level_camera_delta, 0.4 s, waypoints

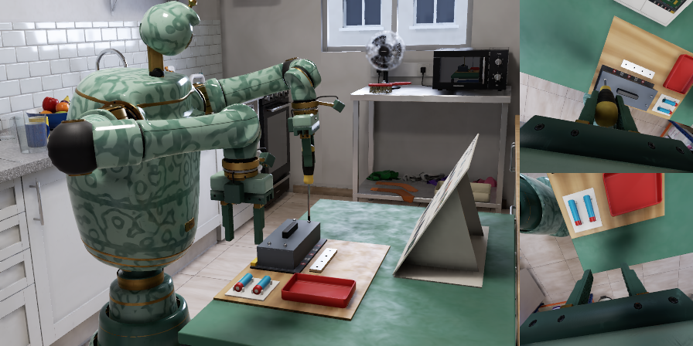R -43 391 1094, 0 100 1, 92 0 -38, 50. L 116 340 1504, 7 100 -4, -25 -3 -97, 29. Base. Camera 568, -1 24 97, 100 3 0

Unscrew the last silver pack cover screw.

R500500500 L499501502500391503490 B500500500
